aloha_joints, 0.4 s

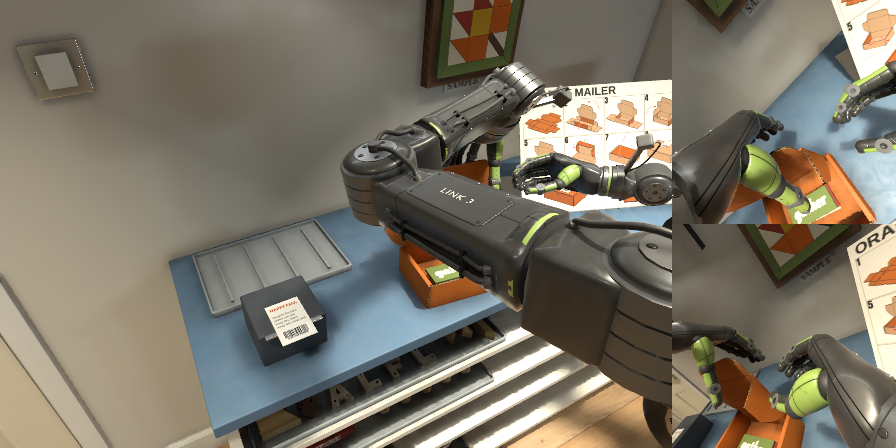R joints 15 57 -36 115 56 -5 71, 480 -137 167, 22 94 -26, 97 -18 15, 29, tips 15 25 125, 21 69 125, 4 69 125, -13 69 122, -27 72 109. L joints 83 13 -79 93 55 -87 66, 509 -41 186, -11 1 -99, -98 19 11, 96, tips 15 12 123, 21 -104 125, 4 -106 125, -13 -102 122, -30 -101 104. Torso joints 383. Base. Camera -57 514 620, 75 -33 -58, -42 -91 -4
[1.449, 0.229, -1.384, 1.619, 0.968, -1.511, 1.160, 1.00, 0.015, 0.012, 0.123, 0.021, -0.104, 0.125, 0.004, -0.106, 0.125, -0.013, -0.102, 0.122, -0.030, -0.101, 0.104, 0.262, 1.003, -0.632, 2.005, 0.982, -0.090, 1.242, 0.30, 0.015, 0.025, 0.125, 0.021, 0.069, 0.125, 0.004, 0.069, 0.125, -0.013, 0.069, 0.122, -0.027, 0.072, 0.109, 0.383, 0.000, 0.000, 0.000]

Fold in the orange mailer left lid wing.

[1.541, 0.272, -1.334, 1.713, 1.043, -1.510, 1.070, 0.66, 0.015, -0.009, 0.125, 0.021, -0.083, 0.126, 0.004, -0.086, 0.126, -0.012, -0.083, 0.122, -0.027, -0.079, 0.109, 0.360, 1.009, -0.551, 2.127, 0.893, -0.494, 1.363, 0.38, 0.015, 0.021, 0.125, 0.021, 0.072, 0.125, 0.004, 0.073, 0.126, -0.013, 0.073, 0.122, -0.027, 0.076, 0.109, 0.383, 0.000, 0.000, 0.000]
